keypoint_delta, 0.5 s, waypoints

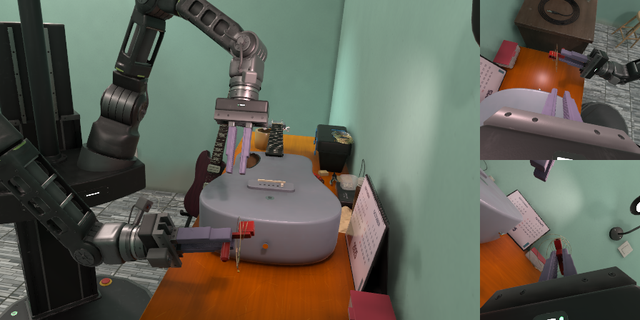R -8 365 582, 97 -18 -14, -22 -89 -40, 13. L 5 288 734, -7 88 -47, -99 1 16, 16. Camera 1265, 2 34 94, 100 -4 0

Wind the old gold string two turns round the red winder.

R509520496497523484510543511 L501500496500503507500503507
